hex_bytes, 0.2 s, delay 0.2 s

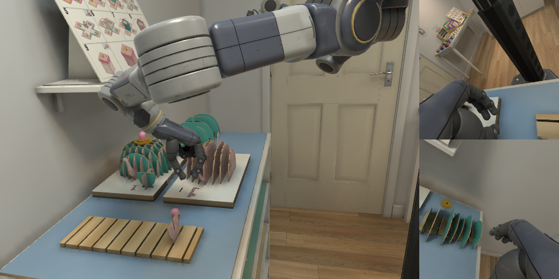R 112 120 1208, 0 100 0, -82 0 57, 96, tips 15 -12 123, 21 106 124, 4 106 125, -13 107 122, -28 104 102. L -67 304 667, 5 100 1, -95 5 -29, 12, tips 15 -33 124, 24 -60 126, 6 -60 125, -10 -40 66, -21 -39 60. Base. Camera 436, -2 32 95, 100 6 0

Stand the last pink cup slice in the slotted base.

80080080080080080000080080080080080080080080080080080080080080080097689686E7FD81CAE0DFE800800800800800800800800800800800800800800800800800800
